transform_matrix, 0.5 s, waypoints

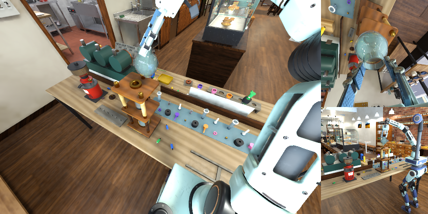R 322 430 544, -30 45 -84, -83 -56 0, 55. Base. Head 30 52. Camera -14 173 713, 54 31 -79, 49 -87 0
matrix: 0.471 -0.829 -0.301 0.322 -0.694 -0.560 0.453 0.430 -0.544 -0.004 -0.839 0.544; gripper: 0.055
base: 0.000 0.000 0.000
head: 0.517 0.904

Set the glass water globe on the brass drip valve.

matrix: 0.596 -0.703 -0.387 0.277 -0.586 -0.711 0.389 0.473 -0.549 -0.005 -0.836 0.528; gripper: 0.044
head: 0.515 0.904
